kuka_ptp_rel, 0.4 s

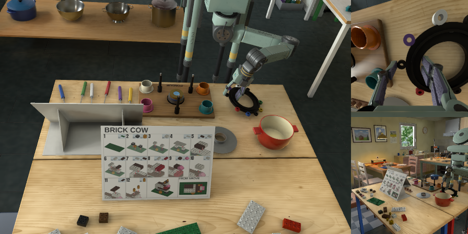R joints -81 84 78 135 75 93 130, 537 25 64, -6 -25 -97, 9 96 -25, 59. Torso joints 592. Base. Camera 1750 -464 1139, -69 12 -71, 8 99 9

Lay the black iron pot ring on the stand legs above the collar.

PTP_REL {A1 -4.38, A2 -4.80, A3 -5.19, A4 -8.16, A5 -11.64, A6 2.68, A7 9.30}
GRIP(49.4)
